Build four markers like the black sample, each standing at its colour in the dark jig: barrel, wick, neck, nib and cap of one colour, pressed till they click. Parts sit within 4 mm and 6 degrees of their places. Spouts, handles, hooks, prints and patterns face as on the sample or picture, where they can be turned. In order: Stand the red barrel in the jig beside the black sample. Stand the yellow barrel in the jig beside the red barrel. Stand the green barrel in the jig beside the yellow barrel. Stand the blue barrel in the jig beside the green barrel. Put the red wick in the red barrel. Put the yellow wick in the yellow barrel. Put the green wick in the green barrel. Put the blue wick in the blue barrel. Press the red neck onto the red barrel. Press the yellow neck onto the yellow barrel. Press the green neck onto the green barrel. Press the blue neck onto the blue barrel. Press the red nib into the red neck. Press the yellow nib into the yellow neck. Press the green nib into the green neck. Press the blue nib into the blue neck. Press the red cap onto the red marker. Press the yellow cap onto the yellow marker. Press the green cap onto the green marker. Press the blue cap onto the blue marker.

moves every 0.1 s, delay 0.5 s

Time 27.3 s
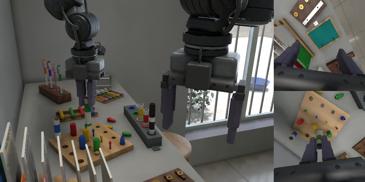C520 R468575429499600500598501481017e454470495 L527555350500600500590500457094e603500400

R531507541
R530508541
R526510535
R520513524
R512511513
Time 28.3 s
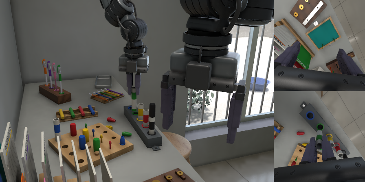C520 R500584472500600500598500481017e458461514 L527555350500600500590500457094e603500400

R499504500
R500506499
R500508499
R500513500
R500517500
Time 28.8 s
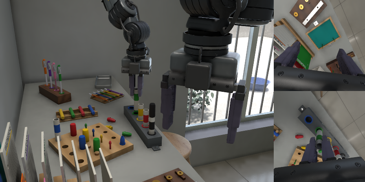C520 R501585473500600500598500481017e459462515 L527555350500600500590500457094e603500400

R500515500
R500511499
R500506500
hold
hold
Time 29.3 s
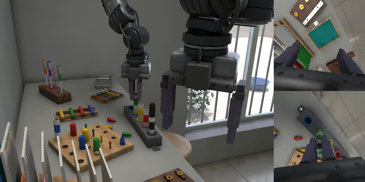C520 R501590473500600500598500481017e461465515 L527555350500600500590500457094e603500400

R500500500
hold
hold
hold
R500500500500500500516
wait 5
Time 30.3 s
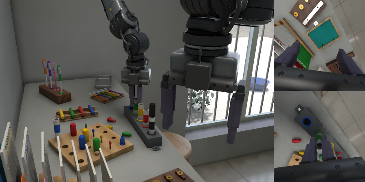C520 R501594473500600500598500481017e464468515 L527555350500600500590500457094e603500400

R500496500
R500485499
R493478495
R478478485
R466484476
R460490471
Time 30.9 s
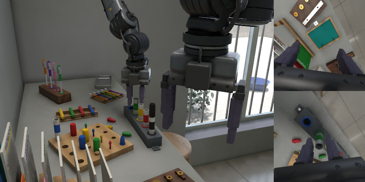C520 R501594473500600500598500481033e464468515 L527555350500600500590500457094e603500400

R459496471
R458498471
R458499471
R458500470
R458500470
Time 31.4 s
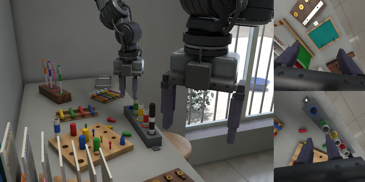C520 R493585467500600500598500481033e457461513 L527555350500600500590500457094e603500400

R458500470
R458501471
R458502471
R462504473
R471506479
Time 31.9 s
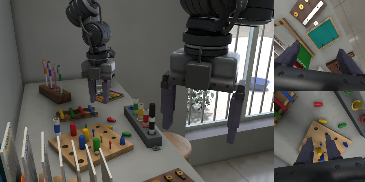C520 R472583452500600500598500481033e453462505 L527555350500600500590500457094e603500400

R481507486
R492504494
R498501499
hold
hold
